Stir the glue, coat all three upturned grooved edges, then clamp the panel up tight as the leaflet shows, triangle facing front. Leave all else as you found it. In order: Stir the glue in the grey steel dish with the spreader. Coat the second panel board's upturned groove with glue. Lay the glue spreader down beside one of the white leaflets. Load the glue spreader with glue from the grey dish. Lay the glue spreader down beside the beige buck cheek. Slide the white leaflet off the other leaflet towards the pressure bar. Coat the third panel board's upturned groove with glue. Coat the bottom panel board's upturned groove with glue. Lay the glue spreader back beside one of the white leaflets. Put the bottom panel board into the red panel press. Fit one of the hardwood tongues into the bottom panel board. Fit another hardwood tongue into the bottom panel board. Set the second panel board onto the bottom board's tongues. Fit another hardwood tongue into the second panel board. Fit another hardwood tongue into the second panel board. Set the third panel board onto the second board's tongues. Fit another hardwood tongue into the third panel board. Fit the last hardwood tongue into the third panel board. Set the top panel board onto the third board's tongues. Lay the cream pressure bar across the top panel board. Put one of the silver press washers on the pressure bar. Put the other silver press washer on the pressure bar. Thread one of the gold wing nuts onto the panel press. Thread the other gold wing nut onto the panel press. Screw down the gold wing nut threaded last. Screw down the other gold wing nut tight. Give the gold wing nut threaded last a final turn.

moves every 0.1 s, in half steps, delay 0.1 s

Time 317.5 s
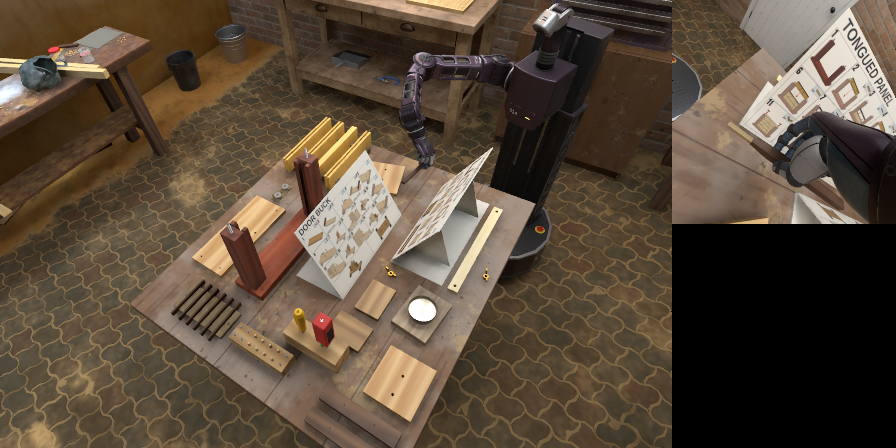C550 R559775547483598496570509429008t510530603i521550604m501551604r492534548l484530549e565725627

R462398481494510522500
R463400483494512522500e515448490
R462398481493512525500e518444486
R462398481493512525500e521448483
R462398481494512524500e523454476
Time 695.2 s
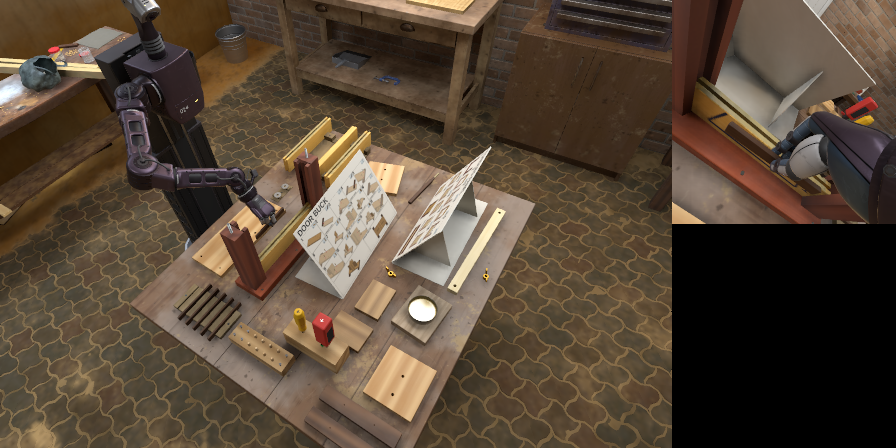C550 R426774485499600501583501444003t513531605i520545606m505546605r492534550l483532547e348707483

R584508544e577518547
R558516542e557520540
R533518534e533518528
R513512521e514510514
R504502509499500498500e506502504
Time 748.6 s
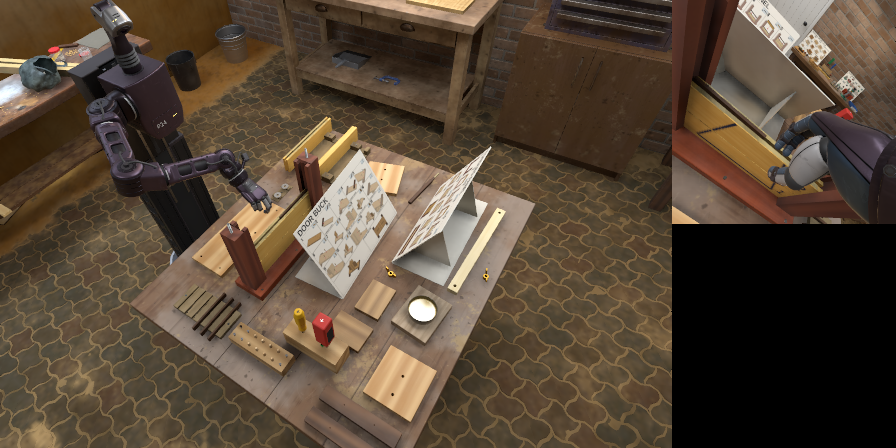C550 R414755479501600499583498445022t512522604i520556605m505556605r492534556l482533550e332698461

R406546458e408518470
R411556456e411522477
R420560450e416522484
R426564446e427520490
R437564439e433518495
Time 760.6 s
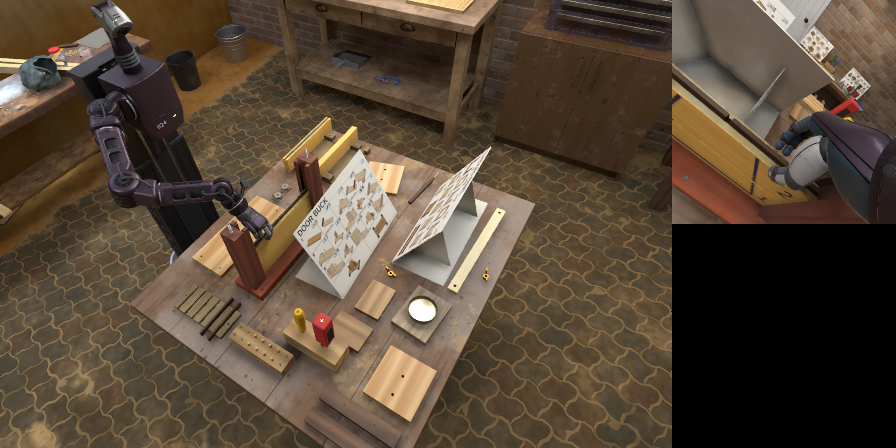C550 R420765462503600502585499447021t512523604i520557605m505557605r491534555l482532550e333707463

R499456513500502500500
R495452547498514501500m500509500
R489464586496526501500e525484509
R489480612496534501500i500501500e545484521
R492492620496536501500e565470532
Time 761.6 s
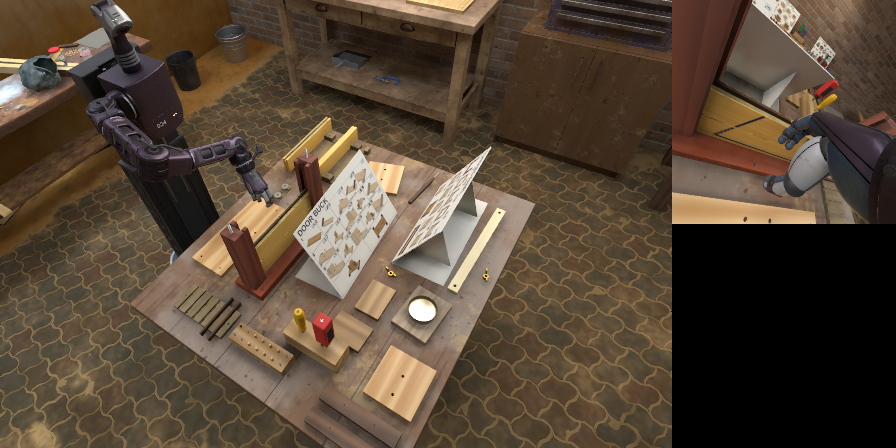C550 R418764500502600498557498418044t512511604i520568605m505568605r492533555l482532550e354696476

R498552598503526503500e570494595
R498528565501516502500e544496566
hold
R497500503500502500500
hold
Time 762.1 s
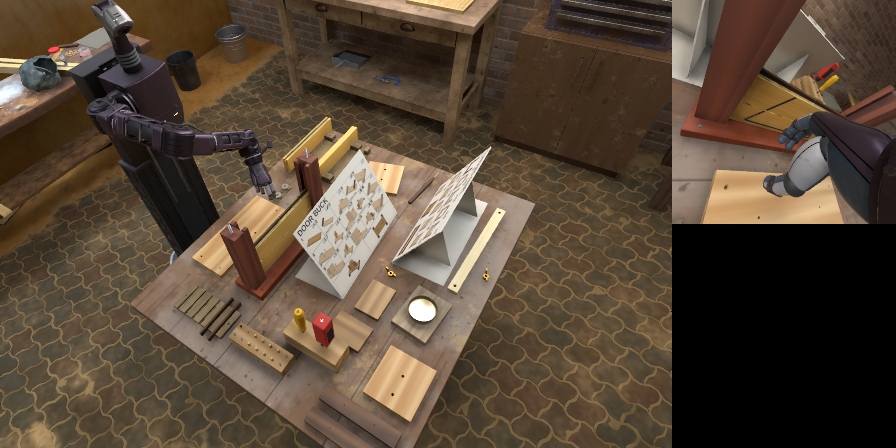C550 R417772516500600499544499410044t512511604i520568605m505568605r492533555l482532550e368693494

hold
B500501503
B498505513
B497510528
B495516543
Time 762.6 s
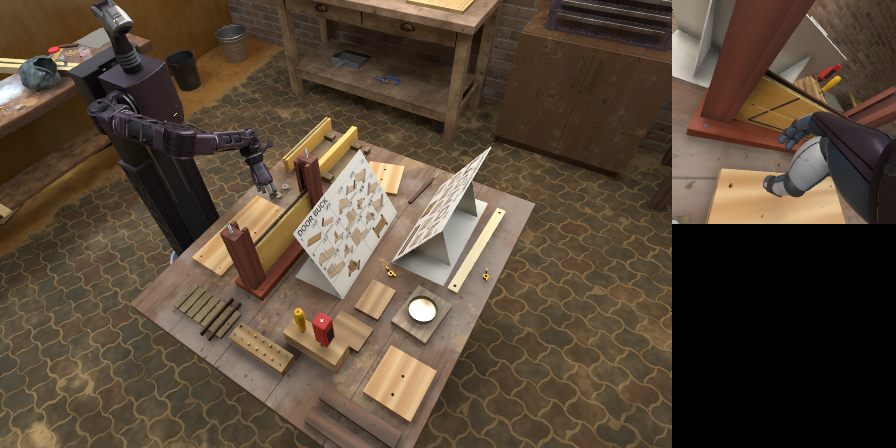C550 R420772521501600500548500412044t512511604i520568605m505568605r492533555l482532550e372693498

B493520554
B492524564
B491525570
B490527574
B490527574
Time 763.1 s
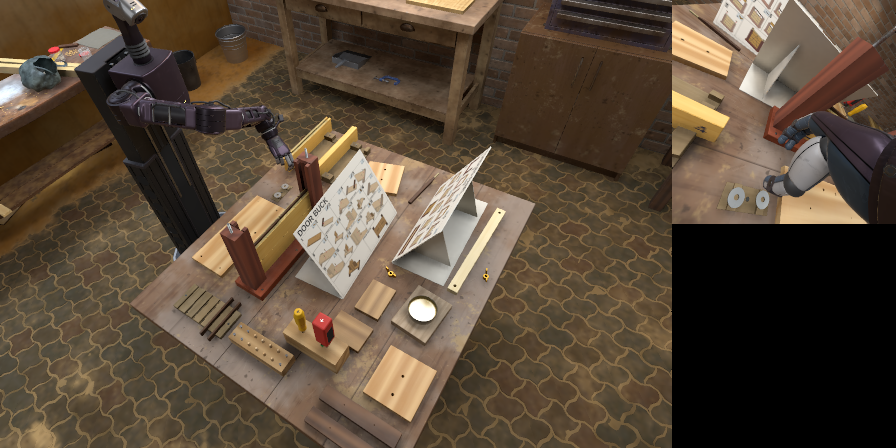C550 R432772563500600500567500426044t512511604i520568605m505568605r492533555l482532550e390693528

B491526571
B492523565
B493520556
B494516545
B496511531
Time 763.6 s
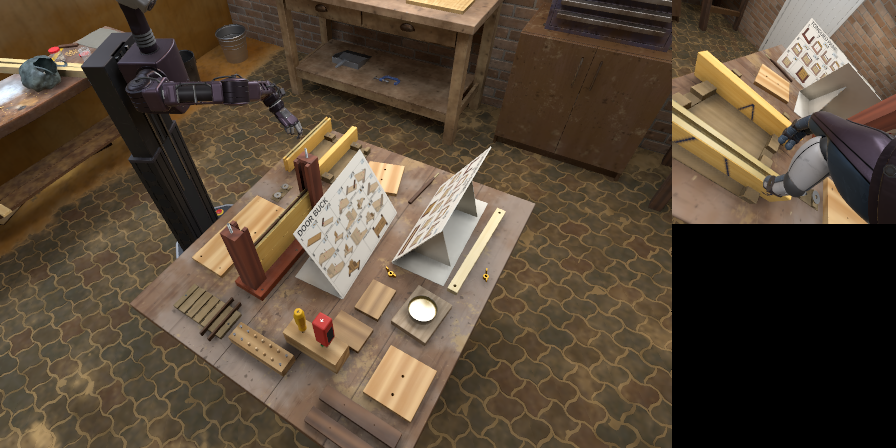C550 R434772601501600500581499442044t512511604i520568605m505568605r492533555l482532550e400693555

B498506516
hold
hold
hold
hold
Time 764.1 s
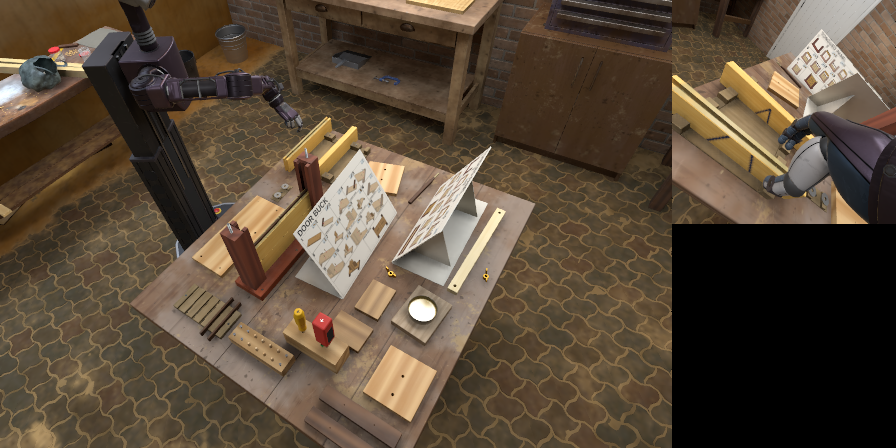C550 R434772608501600500584499445044t512511604i520568605m505568605r492533555l482532550e402694564

hold
R523516514
R546534524e497544529
R561548527e492572529
R556548523500502500500e488576529
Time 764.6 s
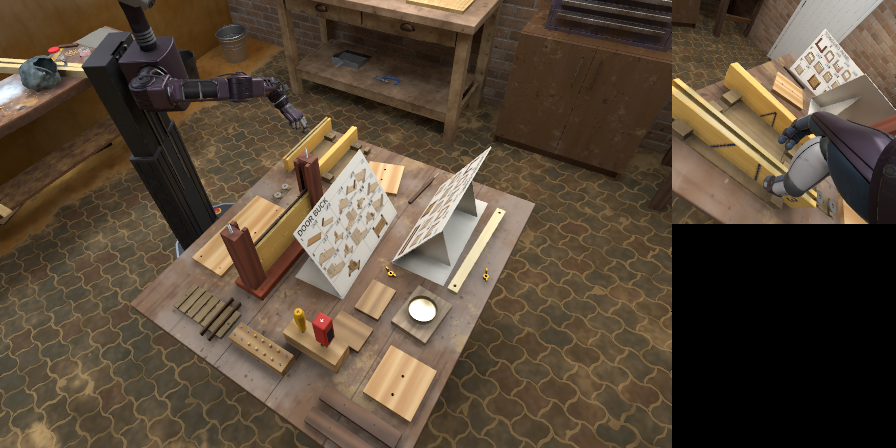C550 R439777611500600500584500445044t512511604i520568605m505568605r492533555l482532550e402697567

R534532510e490552517
R512512504
hold
hold
R499516503e496520500
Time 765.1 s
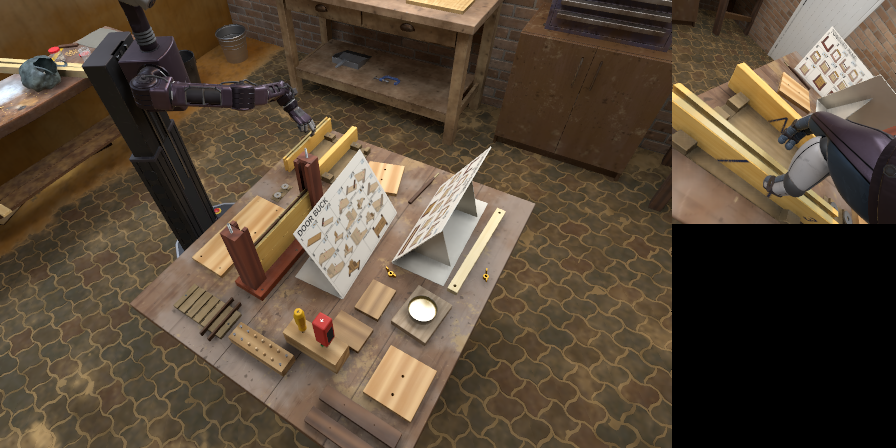C550 R446782613500600500583500444044t512511604i520568605m505568605r492533555l482532550e400708571

R499532503e489540500
R499540503e486552502
R500540500e486544502
R498542501e484544504
R498538501e483544505
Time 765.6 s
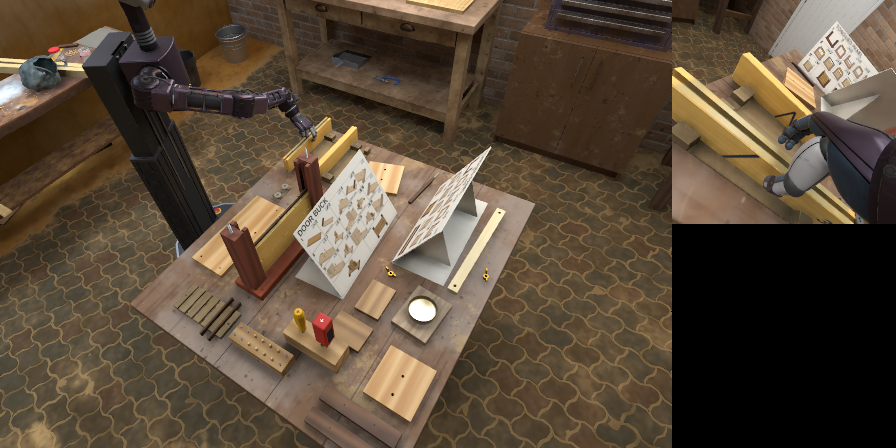C550 R446791613500600500583500444044t512511604i520568605m505568605r492533555l482532550e397719572

R498524501
R496510501
hold
hold
hold
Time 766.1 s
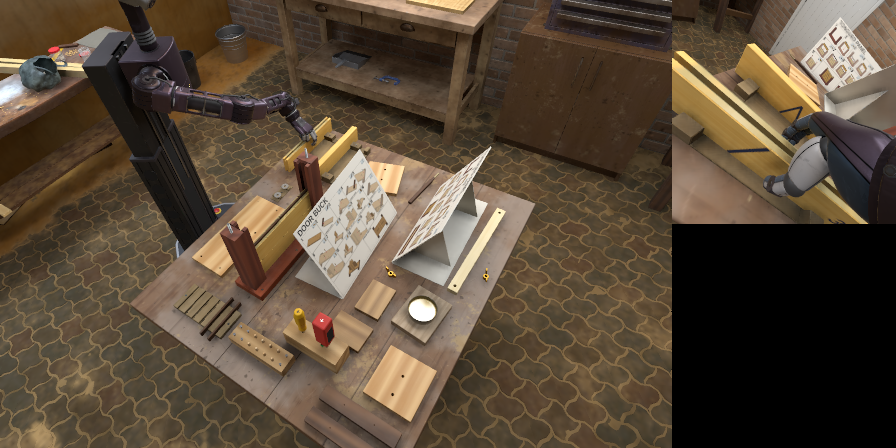C550 R446795613500600500583500444044t512511604i520568605m505568605r492533555l482532550e395722572

Rt500512500i500488500m500488500
hold
Rt500512500i500488500m500488500
Rt500508500i500495500
Rt501502500i500498500m500498499
R498500501t502513496i499493498m500493497r500501498l500501498
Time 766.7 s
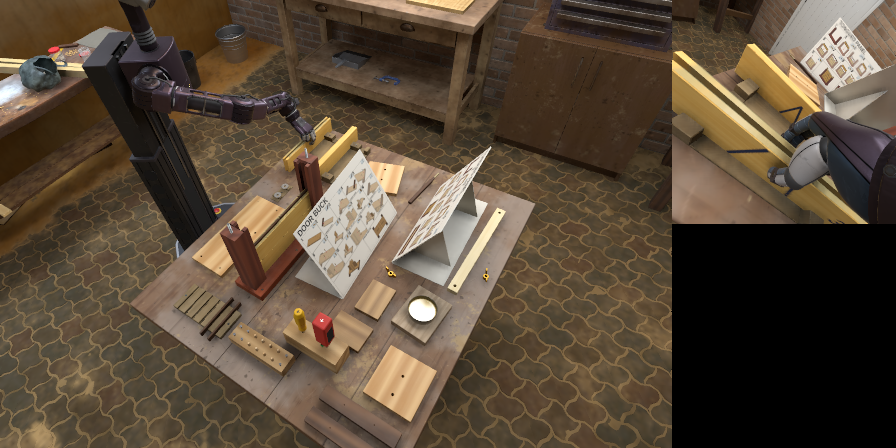C550 R446795613500600500583500444022t512522605i520556606m505556606r492533555l482532550e395722572

Rt503523491i498488496m499488494r500500497l500500498
Rt503525489i498487495m499487494
Rt503527489i498484494m499484493r500500498l501500498
Ri498484495m500484494r500500498
Rr500500498l501501498
Rm500485494r500500498l500500498
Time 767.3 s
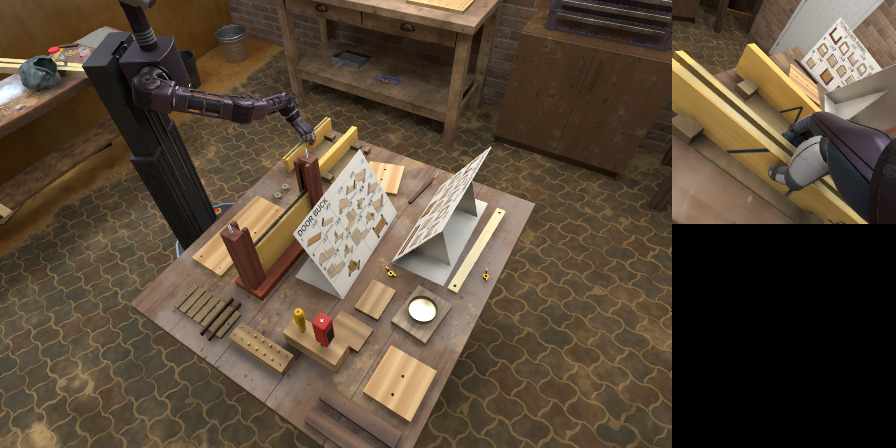C550 R446795613500600500583500444019t512523604i520555605m505555605r492534552l483533547e395722572

hold
Rr500500498l501498502
hold
hold
Rl502498502
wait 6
R498474501
R498452501
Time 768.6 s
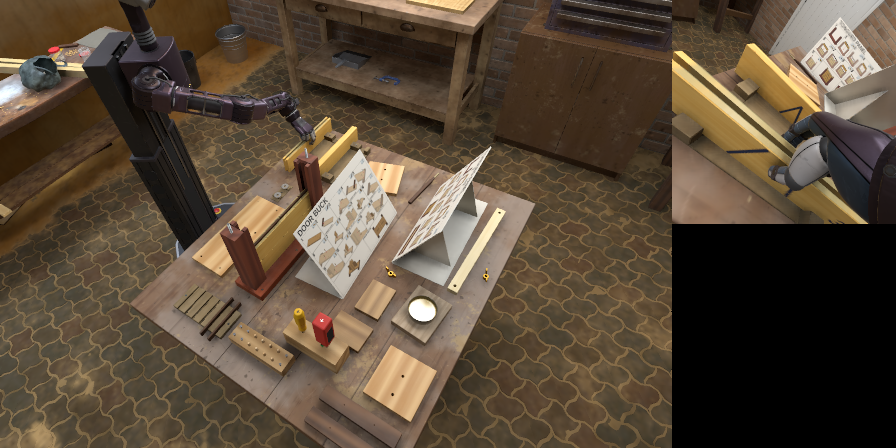C550 R446795613500600500583500444019t513523604i519555605m506555605r492533549l484530549e395722572

R498434501e521448483
R494430500e523430487
R475416493500498500500e528396484
R455404484e524372473
R442398474
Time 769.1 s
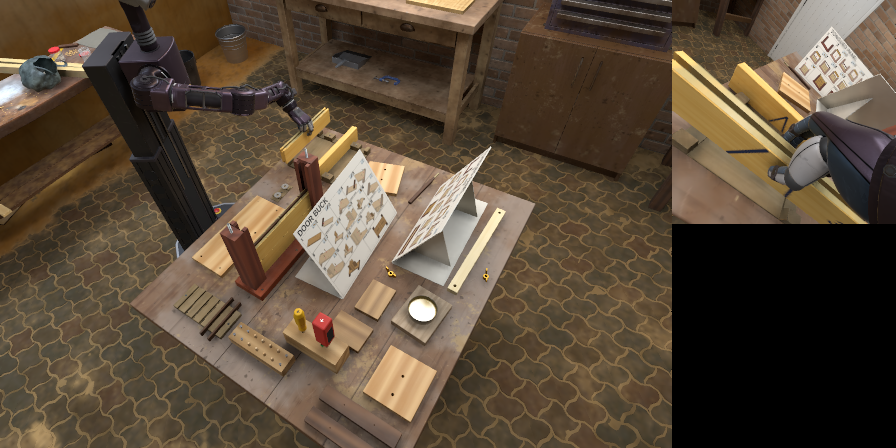C550 R443778612501600500584499445019t513523604i519554605m506554605r492533549l484530549e402702566

R440402474
R459434484499502503500e497414488
R483470494e497456503
hold
hold
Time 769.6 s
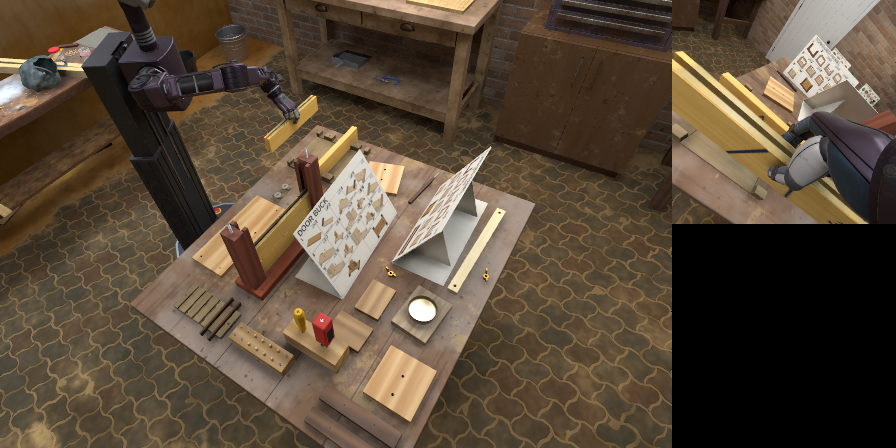C550 R434762608500600500583500445019t513523604i519554605m506554605r492533549l484530549e402684564

hold
B500497497
B500487488
B500472475
B499459463
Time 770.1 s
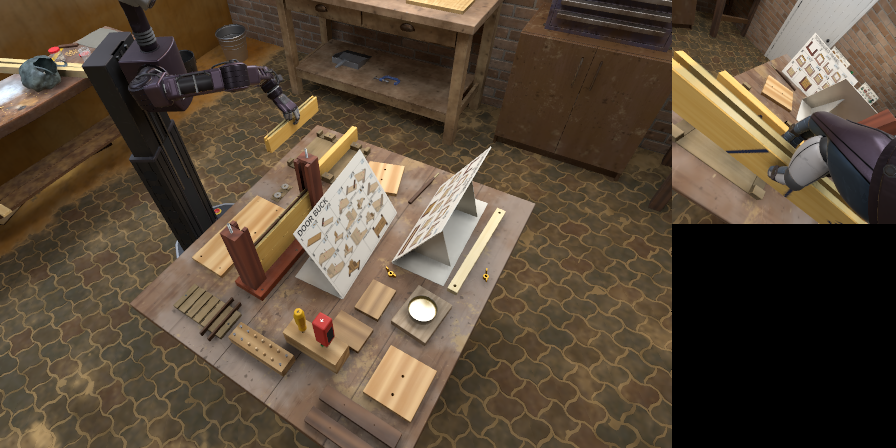C550 R434762605500600499582500443019t513523604i519554605m506554605r492533549l484530549e401684560

B498450454
B498445450
B498445449
B498450454
R498498505 B499458461
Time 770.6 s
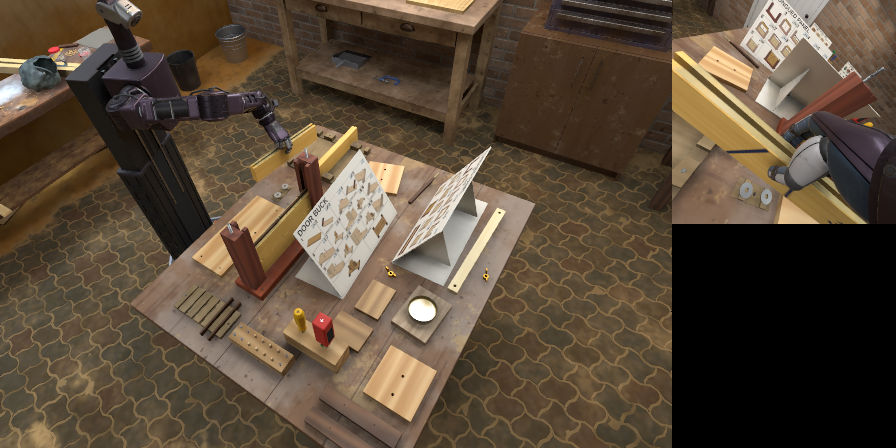C550 R429762558500600500572500431019t513523604i519554605m506554605r492533549l484530549e389684520

B500470472
B500484485
hold
hold
hold
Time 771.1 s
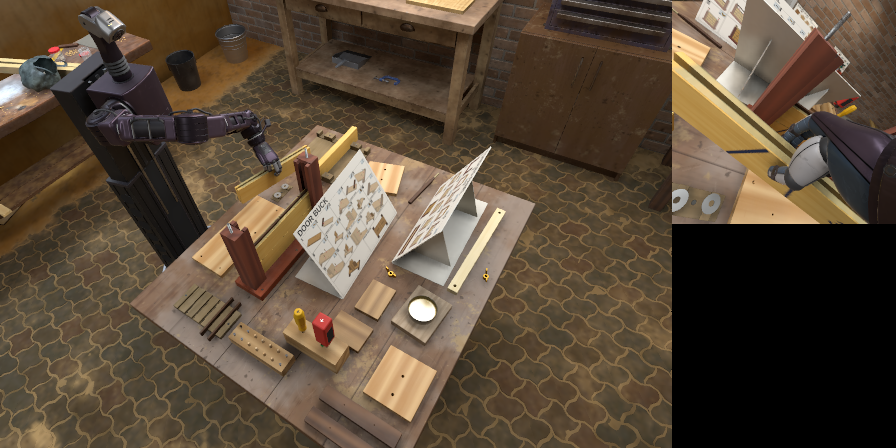C550 R423762534500600500566500425019t513523604i519554605m506554605r492533549l484530549e380685501

hold
hold
hold
hold
R500490500
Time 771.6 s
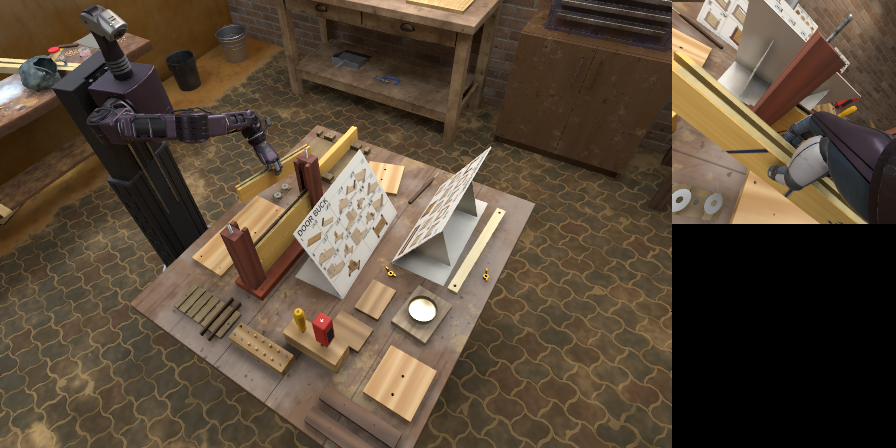C550 R423762534500600500566500425019t513523604i519554605m506554605r492533549l484530549e380684500

R505460474502494499500e487446484
R509424447503490501500e472406468
R509402432505488502500e458400450
R504398429505488502500e449418437
R500400429505488502500e443434432
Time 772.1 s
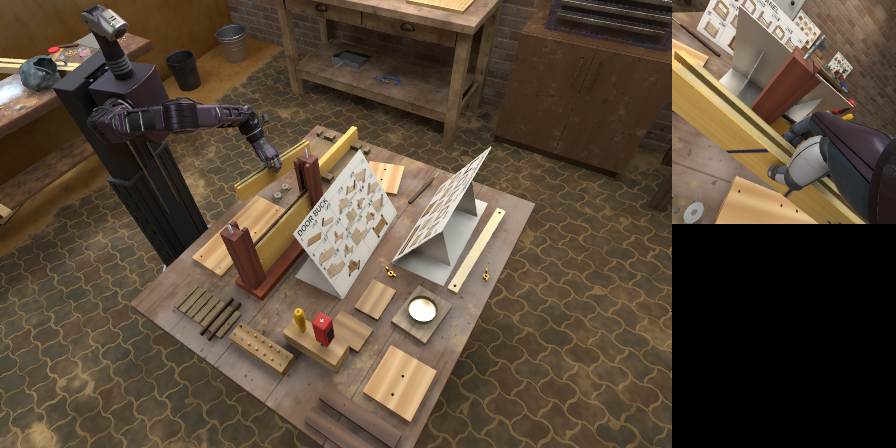C550 R425748524499600502571502429019t513523604i519554605m506554605r492533549l484530549e373667491

R493400429503490501500
R489402429503494501500
R484404427501496504500
R480408424501496504500
R483412421501496502500e430470448
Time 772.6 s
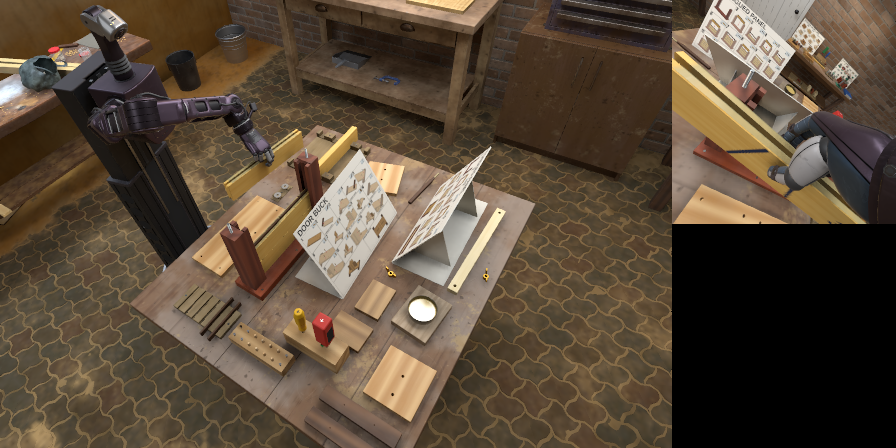C550 R423726507497600505575505434019t513523604i519554605m506554605r492533549l484530549e360657477

R493426412498494501500e438482454
R508442406495492498500e452496461
R536478412492488497500e483524468
R556514426491486495500
R549540455493490494500
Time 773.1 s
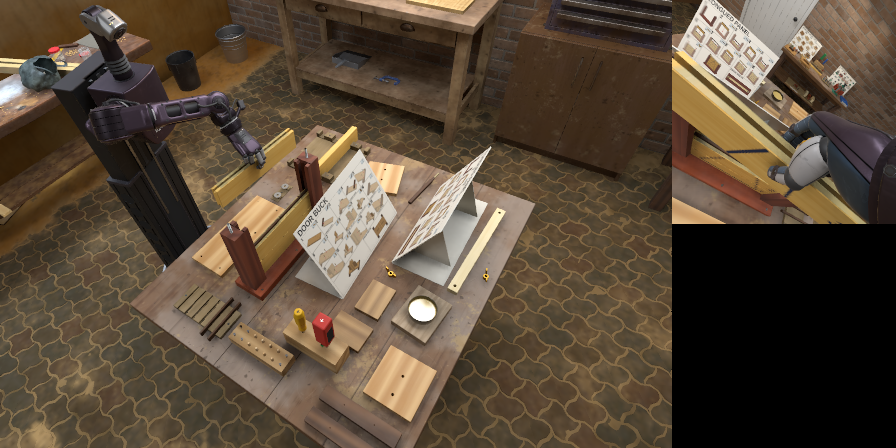C550 R424711485498600503579504439019t513523604i519554605m506554605r492533549l484530549e347655466

R527546481
R506528500497498497500
hold
R498498505
hold
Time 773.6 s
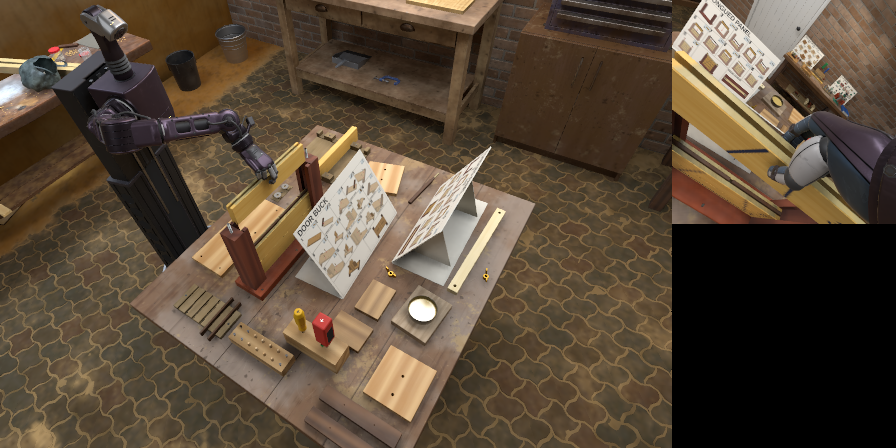C550 R431719478500600499582500443019t513523604i519554605m506554605r492533549l484530549e350661464

hold
R500500504502498499500
R500502504502494499500
R499508503
R499512503
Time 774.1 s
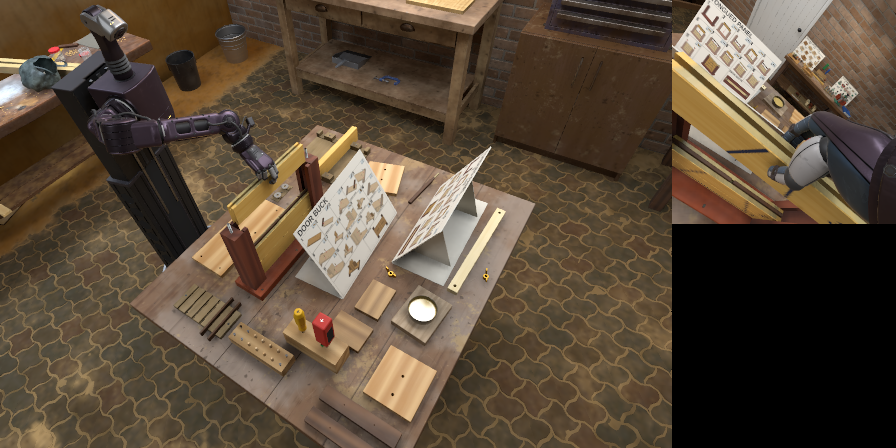C550 R431720479500600500584500445019t513523604i519554605m506554605r492533549l484530549e350662464

R499516503
R497518503
R497520503
R497518503
R499510503
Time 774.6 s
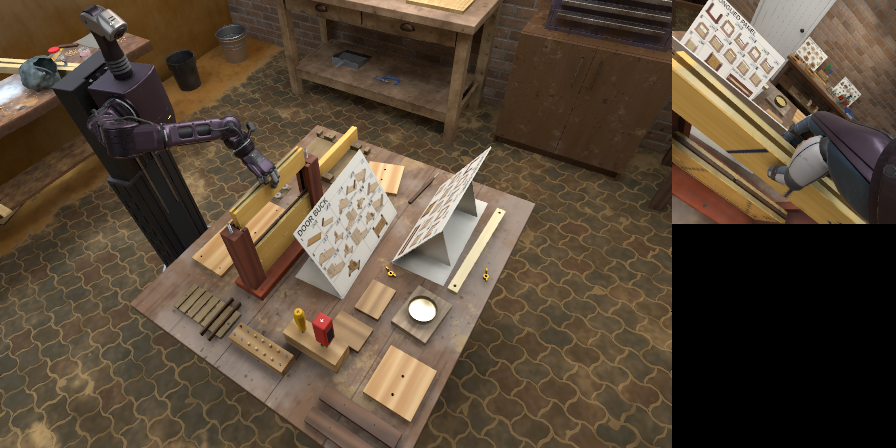C550 R431725478500600500584500445019t513523604i519554605m506554605r492533549l484530549e351665463

hold
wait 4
R498496505
hold
hold
R497496503
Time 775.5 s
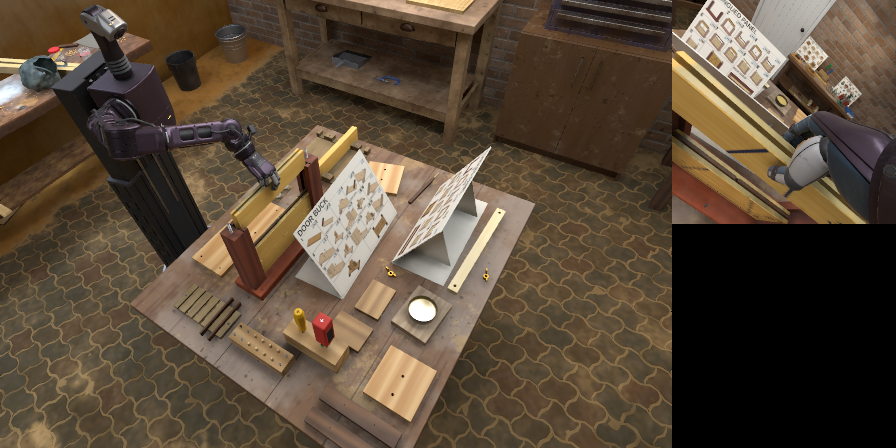C550 R431726479500600500584500445019t513523604i519554605m506554605r492533549l484530549e351665463

hold
hold
R499506503501500502500
R499520503e505506502
R497540503e509514501
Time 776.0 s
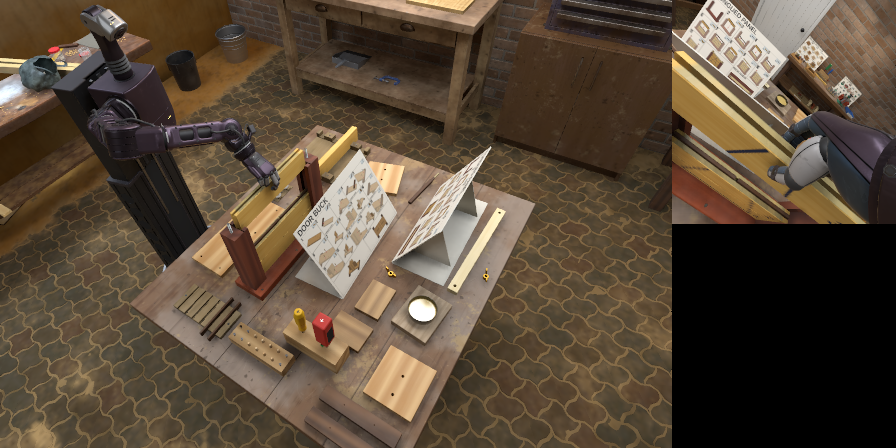C550 R431726479500600501584500445019t513523604i519554605m506554605r492533549l484530549e351665463

R497556503e510534494
R497566503e510552487
R497572503e512552491
R497574503e514546497
R497572503e516538502
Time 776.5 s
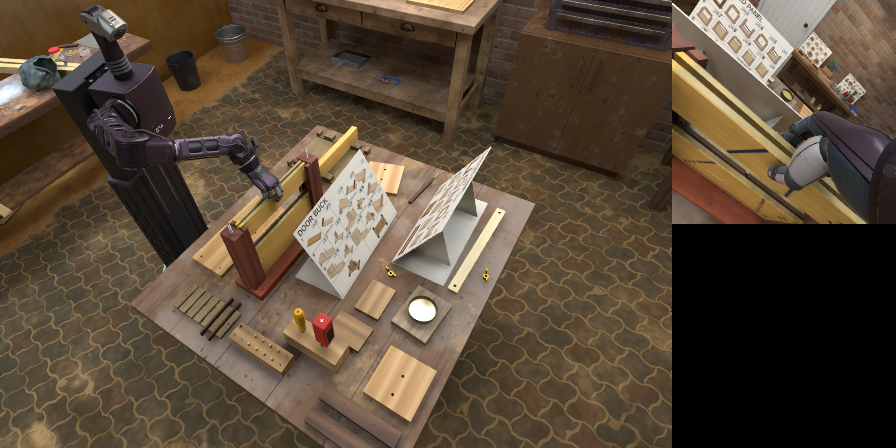C550 R431741479499600501584501445019t513523604i519554605m506554605r492533549l484530549e354674462

R497552503e512530502
R497532503
R497516503
R497512503
R497510503
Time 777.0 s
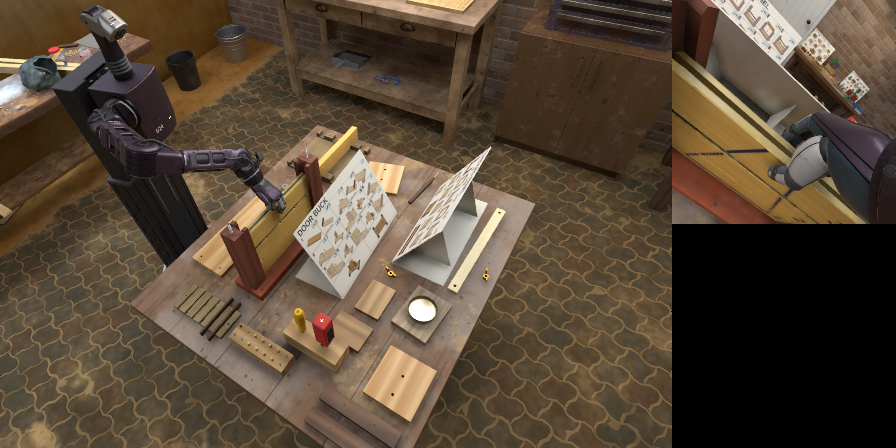C550 R431753479499600501584501445019t513523604i519554605m506554605r492533549l484530549e357681462

R497510503
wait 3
R497502503t502521493i499489497m499489496l500500501
Rt501507498i500496499m500496499l500500501
Rt500499500i500501500m500501500l501500500
Rt500497500i500503500m500503500l501500500
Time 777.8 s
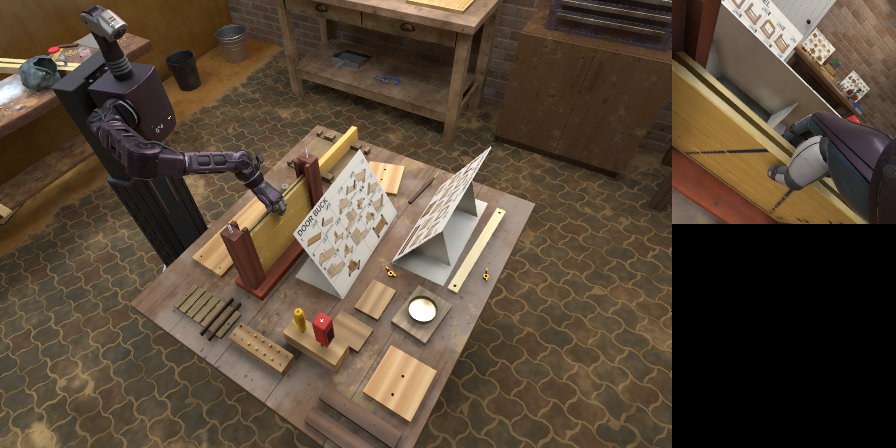C550 R431755479500600501584501445021t513522604i520555606m506555606r492534549l484529549e357682462

Rt500495500i499505500m500505500
R499500503t500492500i500508499m500508499r500500502l500501500
Rt500494500r500501504l499502501
Rt500497500i501503500m500504500
Rm500501500r500499503l499502501
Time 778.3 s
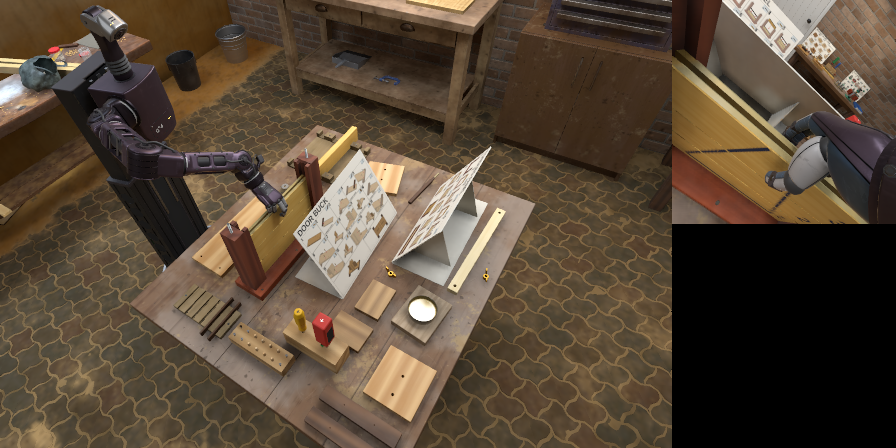C550 R431755479499600501584501445036t513515604i519563605m506563605r492534551l483530549e357682462

Rt500501500r500499502
Rm500499500r500500502
Rl500501500
hold
Rr500500501
R499486503
R499462503
R497442499
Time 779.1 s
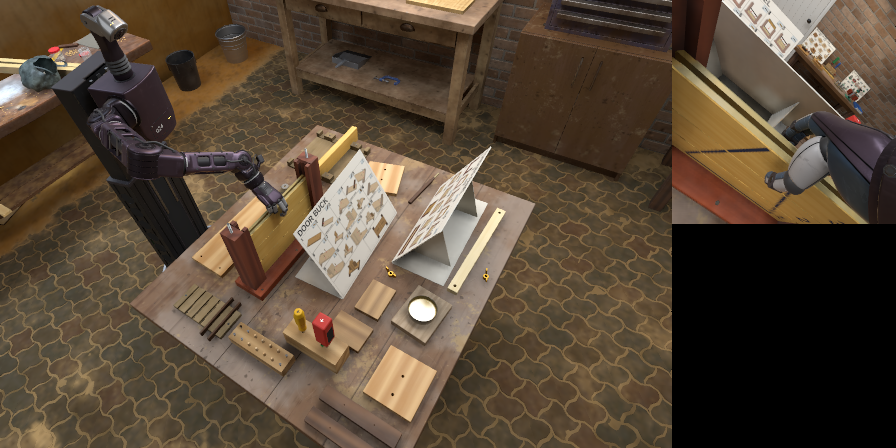C550 R431754479499600501584501445036t513515604i520564605m506564605r492534555l482533550e356680462

R493434492
R481432475e468460485
R465426450
R455422430501500502500
R450422423
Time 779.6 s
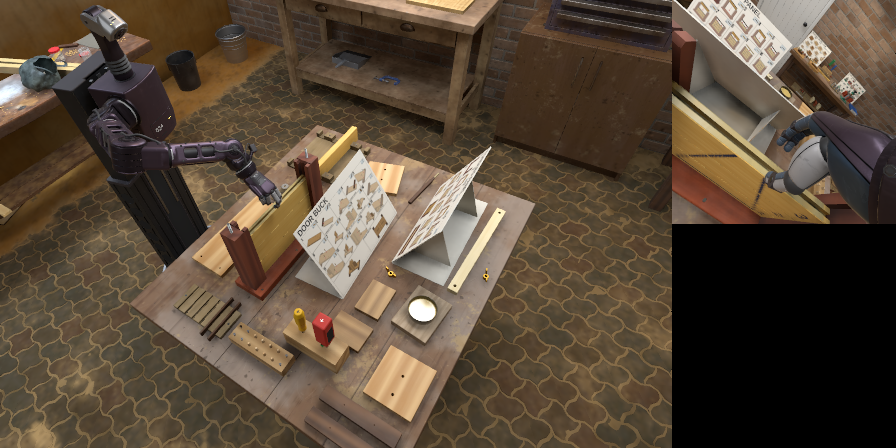C550 R428739473500600501584501445036t513515604i520564605m506564605r492534555l482533550e349673459

R449424421499502503500
R450426419
R449434415e428488475
R446442409
R445462406
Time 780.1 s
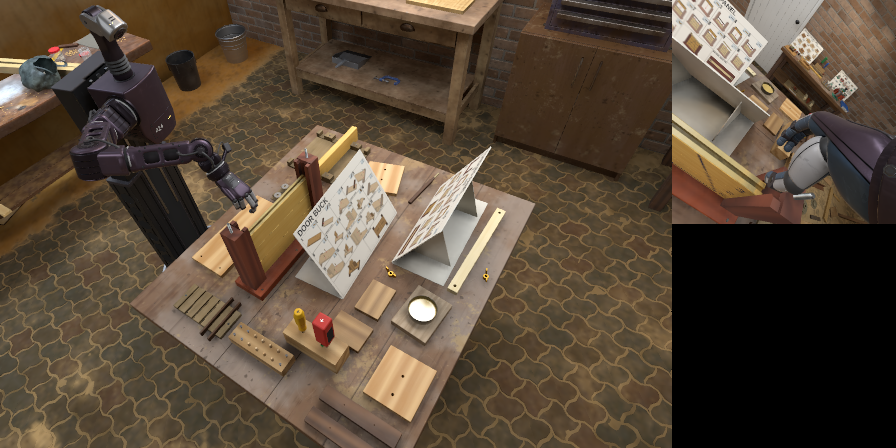C550 R414719450498600501583502445036t513515604i520564605m506564605r492534555l482533550e327668449

R444488404
R444524408
R447558422
R451584438
R455598451498500501500
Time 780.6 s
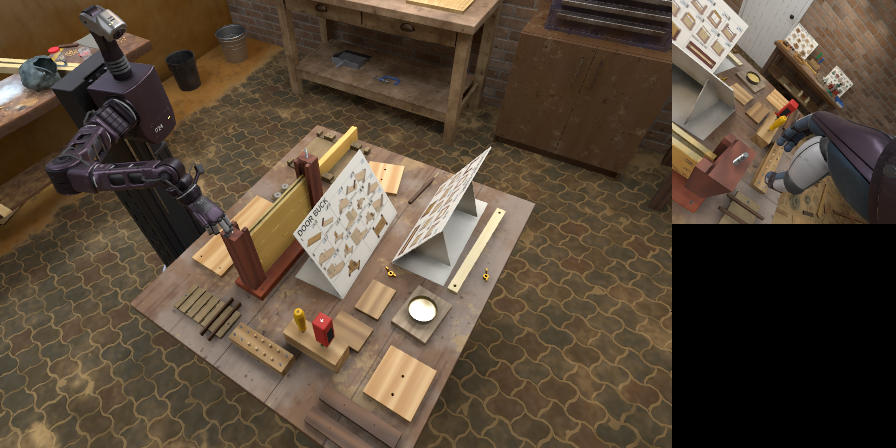C550 R402721429498600501583502445036t513515604i520564605m506564605r492534555l482533550e316675445

R459606463
R462610470e475552493
R464612474499500498500
R463612478
R465612482
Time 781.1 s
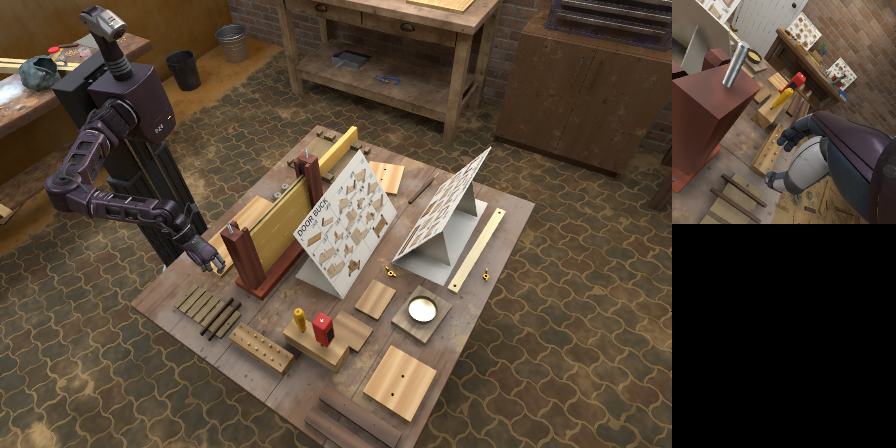C550 R391751418498600500583502445036t513515604i520564605m506564605r492534555l482533550e308689442

R465612484
R468614485499500498500
R468614485
R467616487499500498500
R466614486
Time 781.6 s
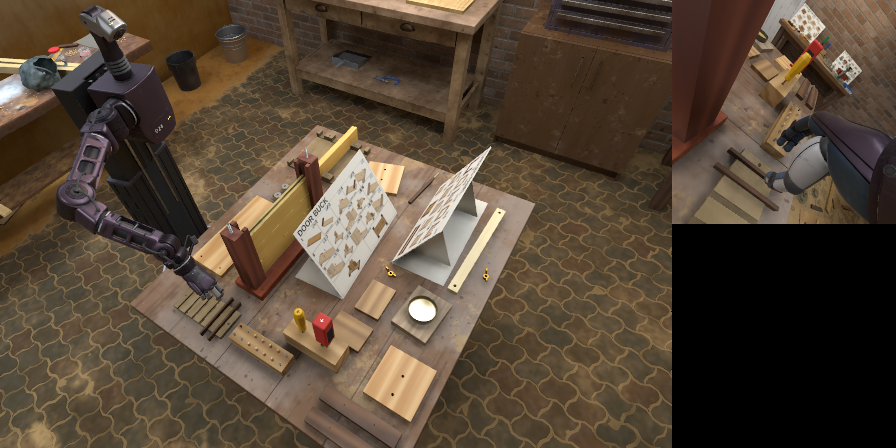C550 R384777414499600500583501445036t513515604i520564605m506564605r492534555l482533550e310696442

R473590491
R486546497
R496512501
hold
hold
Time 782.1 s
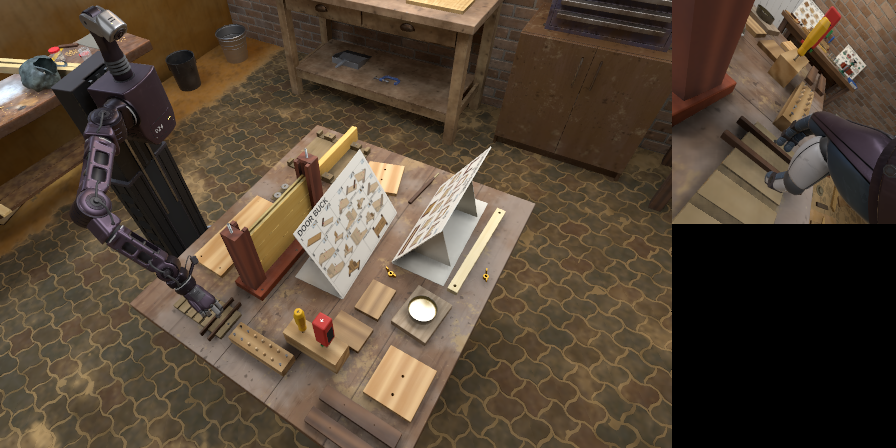C550 R379795411499600500583501445036t513515604i520564605m506564605r492534555l482533550e314705444

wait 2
R501498502
R502498499
hold
R501498502
hold
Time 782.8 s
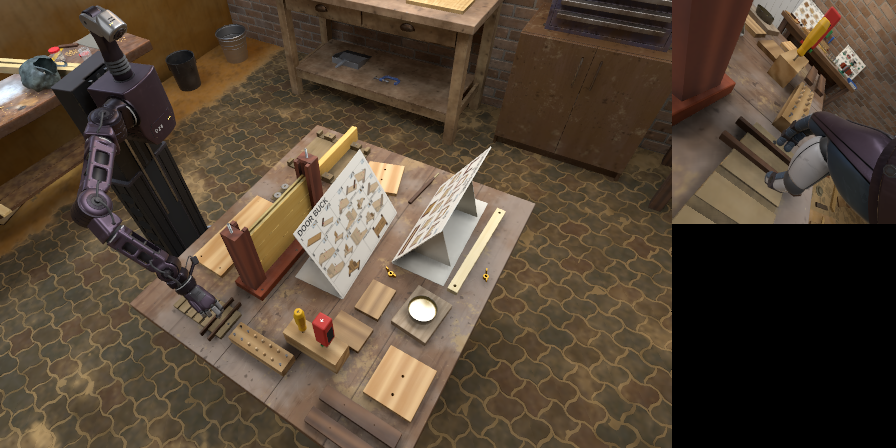C550 R379794411499600500583500445036t513515604i520564605m506564605r492534555l482533550e315705444

hold
R497514503t500504500i500495500m500495500
R498528505
R500532504t500504500i500494500m500495500
R501526502t500503500i500496500m500496500
R501522502499500498500t500503500
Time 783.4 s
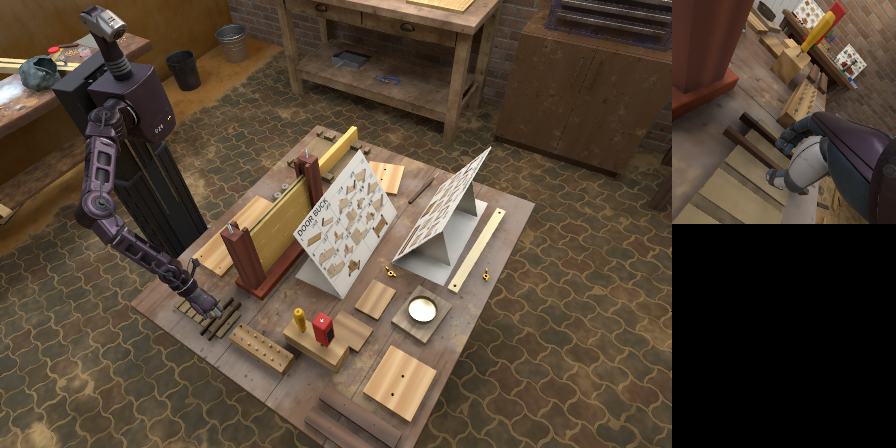C550 R379799411499600500583501445027t513519604i520559605m506559605r492534555l482533550e316708444

R500520504t500501500m499500500
R497514503t500508499i499495499m500496499r500500499l500500499
R499504503t500502500i499500500m500499500r499500500l501500500
Rt500507499i499496499m500496499r500500499l500500499
Rt500498501i500502501m500502501r500500501l500500501
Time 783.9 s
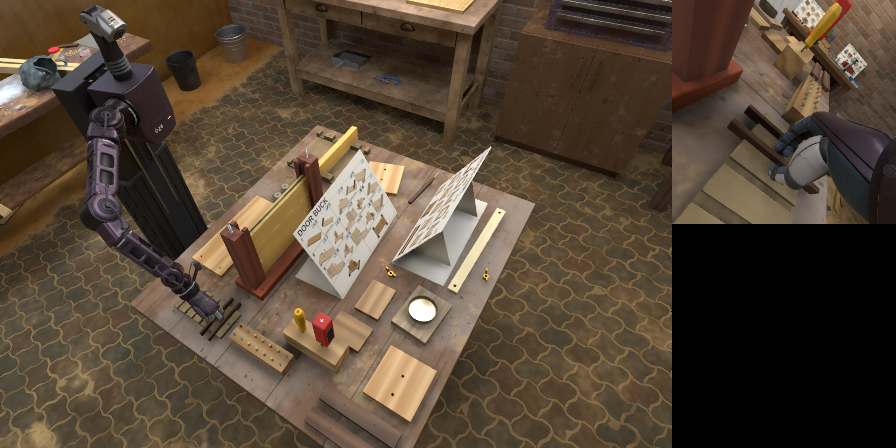C550 R379803411500600500583500445017t513525604i519554605m505554605r492534555l482533550e318712445

Ri501502500
Rt500501501i501497501m500497501
Rt500505500i500495500m500495500
Ri500494500m500494500
Rt500505500i500493500m500494500
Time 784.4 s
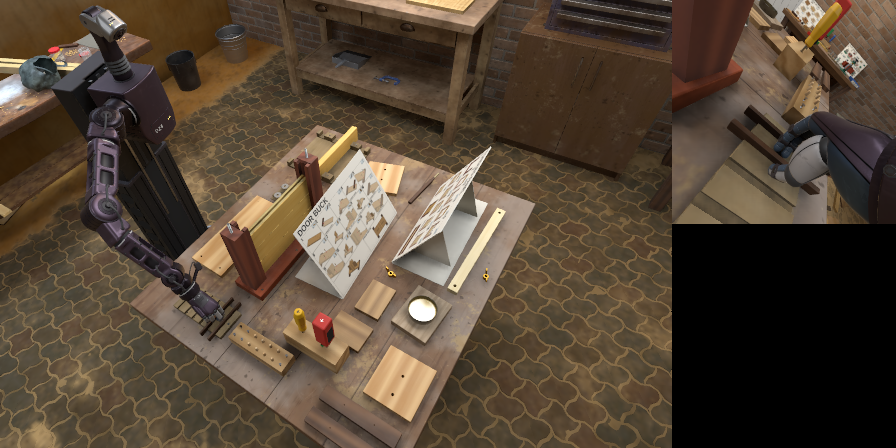C550 R379803411500600500583500445012t513527605i520551606m505551605r492534556l482533551e318712445

Rt500504500i500494500m500495500
Rt500504500i500493500m500494500
Rt500501499i500497499m500499499
Rt500506498i499495498m500497498r500500499l500500499
Rt501511496i498494497m499496497r500500497l500500498
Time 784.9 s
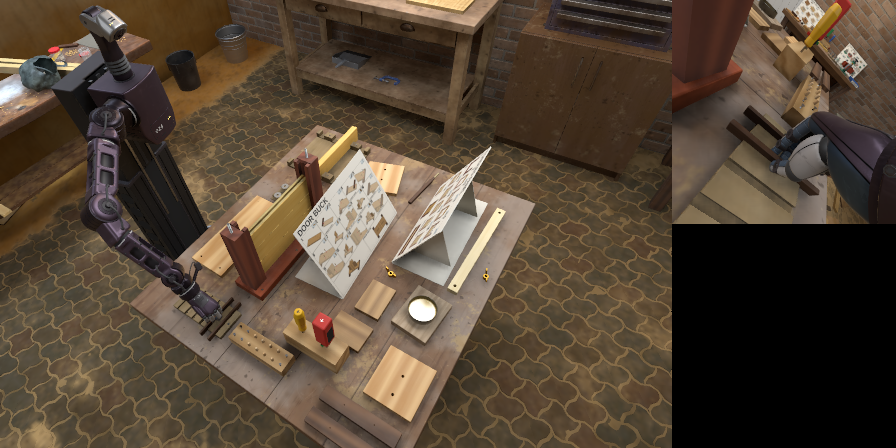C550 R379803411500600500583500445005t513529605i521546606m505547606r492534556l482533551e318712445

Rt501514495i498493497m499495497l501500498
Rl501500498
Rt501512496r500500498l501500498
Rm500495498r500500498
Rr500500498l500500498
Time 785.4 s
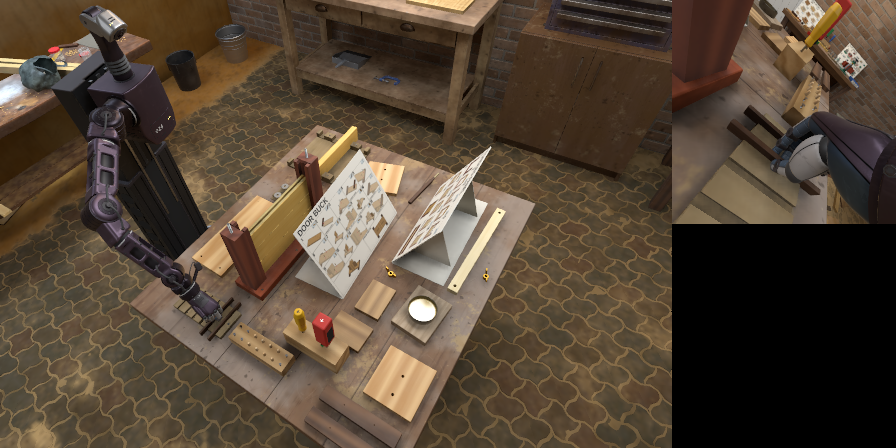C550 R379803411500600500583500445003t513531604i520546606m505546605r492534552l483533547e318712445

hold
Rr500500498l500500498
hold
hold
Ri498492497r500501498l500501498
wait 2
Ri498494498l501500502
hold
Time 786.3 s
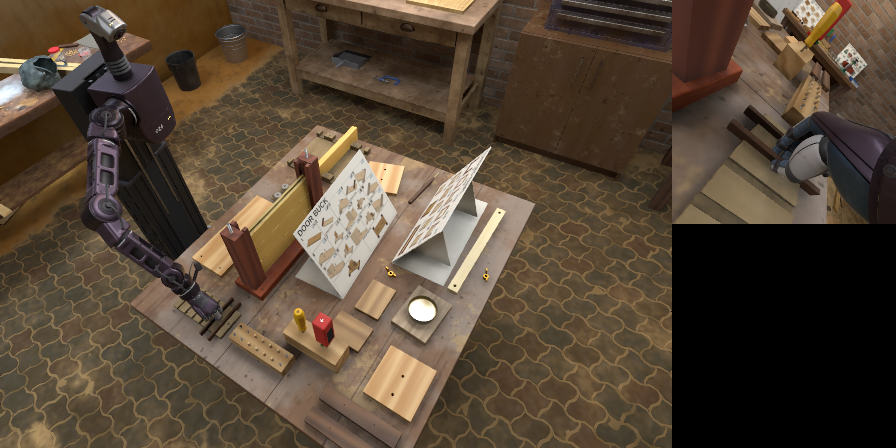C550 R379803411500600500583500445003t513531604i521546606m505546605r492534548l482534543e318712445

hold
Rl501499501
hold
Rl501499501
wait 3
R499474503
R501448502
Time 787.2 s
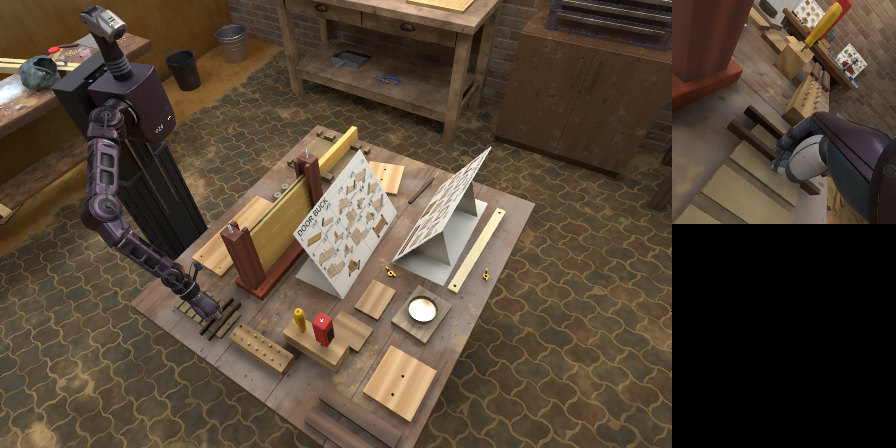C550 R379803411500600500583500445003t513531604i520546606m505546605r492534548l483533546e318712445

R511424496502498499500
R525410488504496499500e496450491
R541398479506494500500e496462495
R548394479506492500500e499478496
R553390483506492500500e510480498
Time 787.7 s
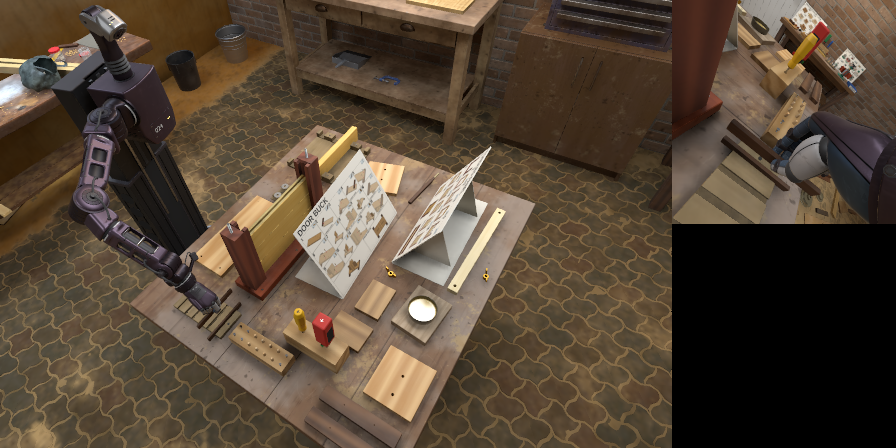C550 R385782407501600503585501447003t513531604i520546606m505546605r492534548l483533546e315701443

R555390487506492498500e522474500
R562394494506494498500
R567396501506496498500
R572404514
R576410528502500499500
